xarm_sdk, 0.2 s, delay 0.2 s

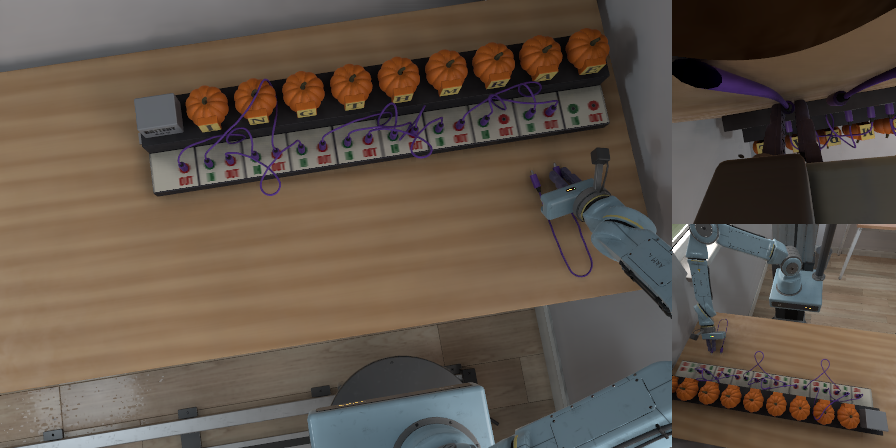R 541 -339 14, 73 13 -67, -16 99 1, 11. Base. Camera 335 139 1200, 15 -3 -99, -16 -99 0
arm.set_servo_cartesian([540.7, -339.0, 14.4, 179.2, 47.7, -171.2])
arm.set_gripper_position(132)
base.move(0.0, 0.0, 0.0)

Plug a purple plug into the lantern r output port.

arm.set_servo_cartesian([540.8, -338.2, 48.8, 179.8, 47.3, -170.0])
arm.set_gripper_position(3)
base.move(0.0, 0.1, 0.0)
